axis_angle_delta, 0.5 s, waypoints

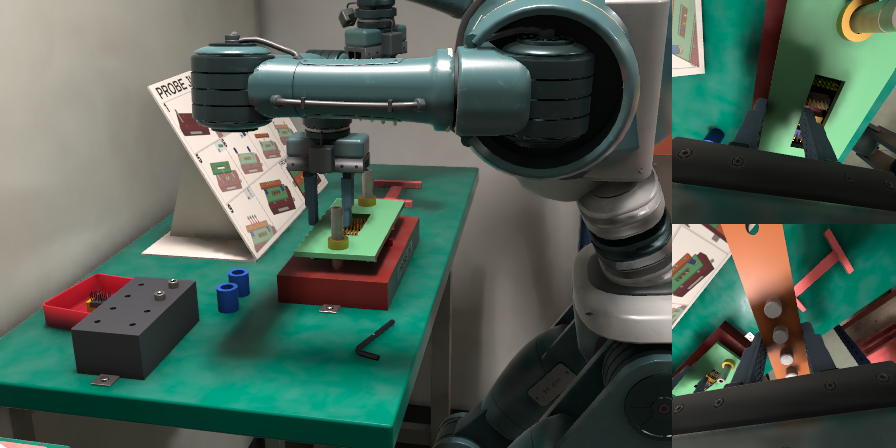R 333 -329 199, 0 0 -100, -47 -88 0, 40. L 344 -41 79, 0 1 -100, -100 -2 0, 39. Base. Camera 38 1051 456, 25 -91 -32, -97 -25 -3

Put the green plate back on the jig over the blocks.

right position: 0.0 0.0 0.1; rotation: 0.84 0.38 -0.38 0.1; gripper: 3.0
left position: 0.0 0.0 0.6; rotation: -0.48 0.62 -0.63 0.6; gripper: 5.4
base: 0.0 0.1 0.0
